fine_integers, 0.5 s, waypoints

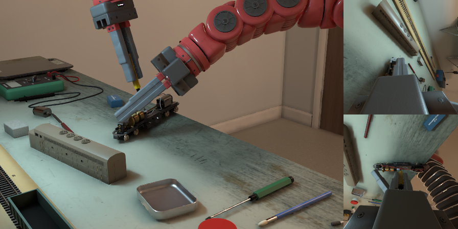R 591 -251 950, -14 25 -96, -93 -36 4, 10. L 655 -186 899, 79 -23 -57, 43 -45 78, 0. Camera 991 447 1140, -54 -78 -32, -82 58 -3
59147,-25130,94982,-24567,17000,3896,987,65486,-18552,89944,20554,10883,8760,0

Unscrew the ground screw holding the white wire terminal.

59057,-24882,94780,-25334,15543,3796,54,65466,-18496,89708,20606,10907,8731,0
